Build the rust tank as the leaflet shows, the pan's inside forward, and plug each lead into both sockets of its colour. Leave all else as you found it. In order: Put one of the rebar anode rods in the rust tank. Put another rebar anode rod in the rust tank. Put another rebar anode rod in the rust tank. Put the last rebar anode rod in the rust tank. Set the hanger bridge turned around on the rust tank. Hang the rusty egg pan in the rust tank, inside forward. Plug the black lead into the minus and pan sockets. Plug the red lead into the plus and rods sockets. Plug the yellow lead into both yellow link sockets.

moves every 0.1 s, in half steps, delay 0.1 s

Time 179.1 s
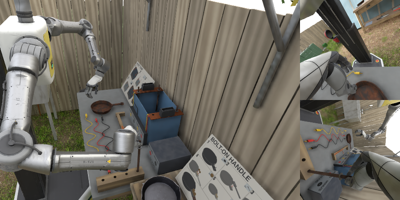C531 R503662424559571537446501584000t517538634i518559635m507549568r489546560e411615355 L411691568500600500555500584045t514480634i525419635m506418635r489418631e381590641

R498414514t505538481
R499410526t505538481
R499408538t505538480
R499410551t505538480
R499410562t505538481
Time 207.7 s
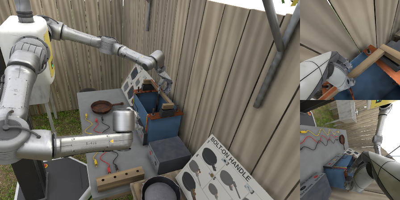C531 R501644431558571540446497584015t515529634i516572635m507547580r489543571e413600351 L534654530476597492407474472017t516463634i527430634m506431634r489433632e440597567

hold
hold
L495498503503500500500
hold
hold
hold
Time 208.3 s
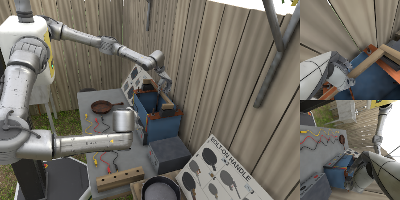C531 R501644431558571540446497584015t515529634i516572635m507547580r489543571e413600351 L533654531476597493407475472017t516463634i527430634m506431634r489433632e440597567

L496498502
L496500502
L496502502
L496504502
L496504502
L497502503
L500500503498500499500
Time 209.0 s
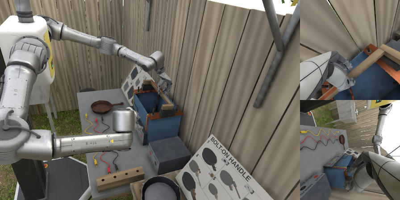C531 R501644431558571540446497584015t515529634i516572635m507547580r489543571e413600351 L533656531476597493407475472017t516463634i527430634m506431634r489433632e440597566

L502498504500500497500
L497498503502500494500
L494500500503500490500
L492502501503500490500
L492504501504502493500
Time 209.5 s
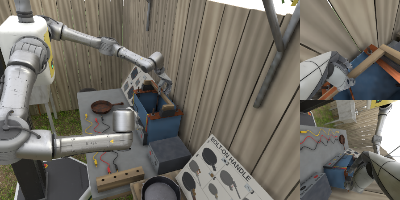C531 R501644431558571540446497584015t515529634i516572635m507547580r489543571e413600351 L534656531480598494406479472016t516463634i527430634m506431634r489433632e439599568

L493504499502500494500
hold
hold
L496498502t505473489i498511497m500510496r500507498
Lt502491497i499504499m500503499r500503499
L496496502t500501500i500499500m500499500r500499500
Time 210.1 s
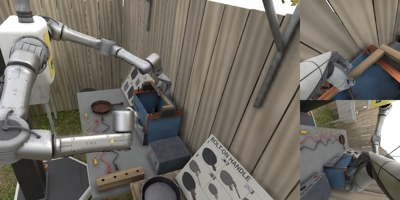C531 R501644431558571540446497584015t515529634i516572635m507547580r489543571e413600351 L534657531484599496406484472017t516463634i526430635m506431634r488433632e438601570

L496494502
L496482502i500499500m500499500r500499500
L496468502t500500499i500499500m500499500r500499500
L490444505t500502500i500497500m500497500r500497500
L481430513t499508500i500493500m500493500r500492499
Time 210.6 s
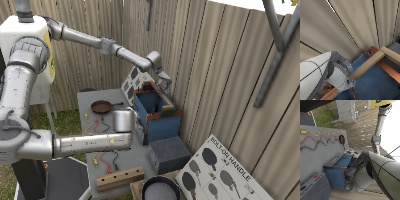C531 R501644431558571540446497584015t515529634i516572635m507547580r489543571e413600351 L534653531484599496406484472021t516465634i526427635m506429634r488431633e439599571

L464436527t498513500i499490500m500489501r500490499e494474550
L452452538t498512500i499491501m500490501r500489499
L453470536m500494501
L467484527i499499500m500499500r500497500
L481494513i499501500m500501500
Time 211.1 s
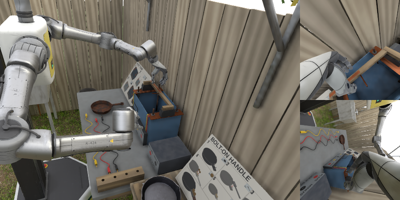C531 R501644431558571540446497584015t515529634i516572635m507547580r489543571e413600351 L525640538485599496405485472047t514479634i526416636m506417635r488418631e436595585

Li500502500
Li500502500
hold
hold
Lt499503501i499496501m500505498r500501499
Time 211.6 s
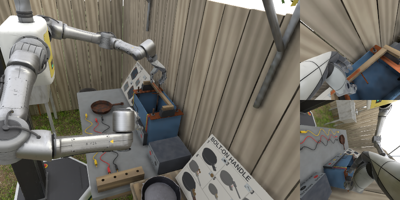C531 R501644431558571540446497584015t515529634i516572635m507547580r489543571e413600351 L524640539484599496406484472046t514480634i525419635m506418635r488418632e435595587

Lt498512502i497485502m499521486r500515493
Lt496522501i495479501m499530469r500533475
Lt496525498i494475498m501527453r500535455
Lt497518497i494484497m501514465r499521451
Li498491498m500504479
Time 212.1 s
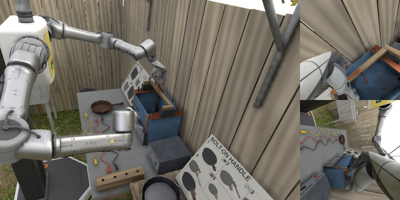C531 R501644431558571540446497584015t515529634i516572635m507547580r489543571e413600351 L524640539484599496406483472066t510504635i519392636m506452594r487455595e435595587

Li498498499m501500492r502500486
Lr501500495
L495498503500502500500t501497500i499501500
L481500507501506498500t501493500i500505501r500500499
L463502513503512497500t502491500i500508501
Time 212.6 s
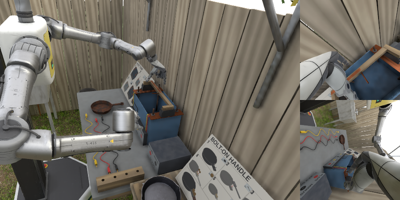C531 R501644431558571540446497584015t515529634i516572635m507547580r489543571e413600351 L523640539484599496405484473071t509508633i516389634m507453580r489457571e435595588

L440506525507520495500t502490501i500510501
L419508534511528493500t502490500i500510500
L408510537511532493500t502489500i500510500e444512584
L402510538511534493500t502489500i500510500
L402512538511534493500t502489500i500511500
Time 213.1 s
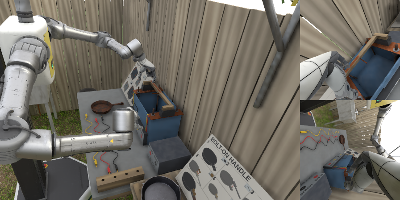C531 R501644431558571540446497584015t515529634i516572635m507547580r489543571e413600351 L505642547491599507401491493047t512492634i516405635m507453580r489457571e424599605

L402512538511534493500t502489500i500511500
L401512539512534495500t502490500i500511500
L401512539512536495500t501492500i499510500
L405516540511534493500t500494500i501509499m500500499r500500499
L410520539511534493500t499505500i500501500m499500500r500500501
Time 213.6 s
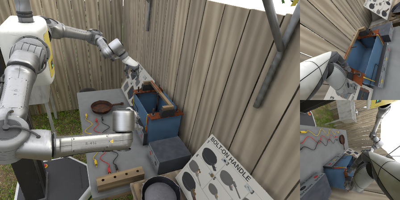C531 R501644431558571540446497584015t515529634i516572635m507547580r489543571e413601351 L481645558503598519403498524024t514477634i516421635m507453580r489457571e405601625

L417524540510534495500t499503500i500501500r500500501e415494551
L425532539510534495500t500499500r500500501e416488547
L432542540511534493500t501489498i501510498m500500499r500500499
L439550538509534492500t502474494i503524493m501500497r500500497
L449558538509534492500t500500501i499499500m501500500r500500499
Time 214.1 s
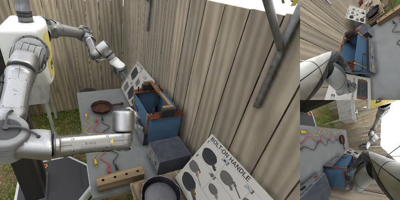C531 R501644431558571540446497584015t515529634i516572635m507547580r489543571e413601351 L462654568517595526415501553016t515473633i517428634m506453579r489457571e381601639

L455564538509536492500t499507502m500500501
L463572537506536492500
L472578536506534492500r500500501
L479584537506534492500
L480586539508534491500
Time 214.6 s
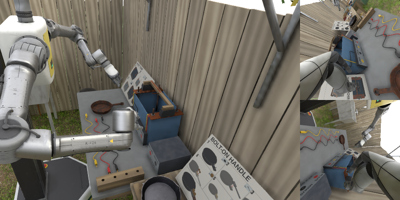C531 R501644431558571540446497584015t515529634i516572635m507547580r489543571e414601351 L453672577532591525436501577020t514475634i516424635m507453580r489457571e362603643

L482590537506534490500
L484592534505532491500
L488590529505526494500
L496586523504518495500
L501582514503512497500
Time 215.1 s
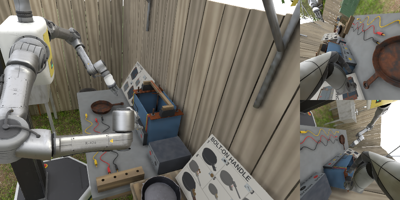C531 R501644431558571540446497584015t515529634i516572635m507547580r489543571e414601351 L450696586545587520460500592021t514475634i516424635m507453580r489457571e356609642

L505574510
L505558507
L505538504
L502520501
hold
